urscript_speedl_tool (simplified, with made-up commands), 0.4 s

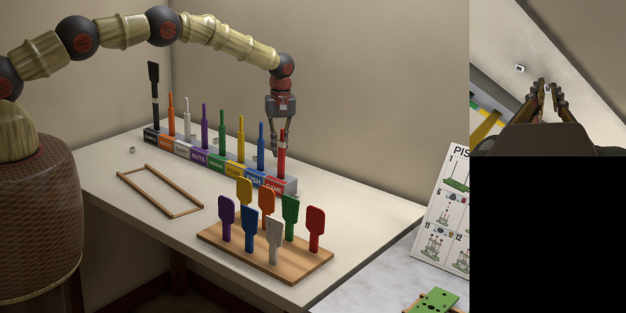R 143 828 1870, 1 100 0, 100 -1 9, 14. Base. Camera 889, 0 42 91, 100 0 0

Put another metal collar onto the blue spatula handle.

speedl(in_tool([-0.067, -0.052, -0.256, 0.01, 0.01, -0.43]), a=5)
rq_move(254)
set_base([0.000, 0.000, 0.000])
